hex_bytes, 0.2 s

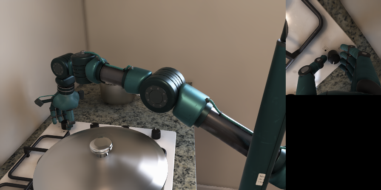R -299 535 807, -16 98 8, -58 -15 80, 36, tips 0 -28 144, 35 27 147, 12 27 147, -12 26 147, -35 27 147. Camera 562, 0 45 89, 100 -1 0

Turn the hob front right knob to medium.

800800800800800800E4A8008438008007B98038007BB8038007B98038007B9803
